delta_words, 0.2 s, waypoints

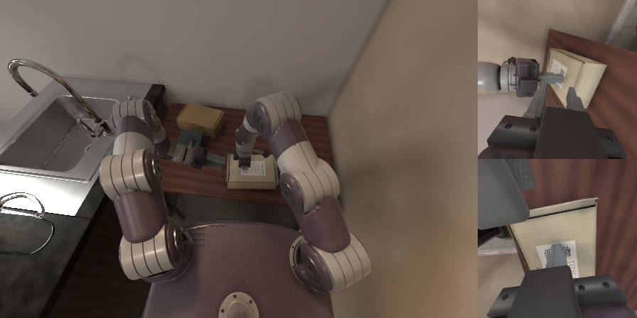R 24 753 439, 0 100 1, 1 -1 100, 0. L -78 697 423, 91 42 -1, -42 91 0, 40. Base. Head 3 57. Camera 1621, 0 84 54, 100 0 0

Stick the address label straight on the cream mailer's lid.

R right 9 up 21 away 1 tipaway 0 L left 7 up 7 near 1 tipaway 0 open 7 B500500500 E500500
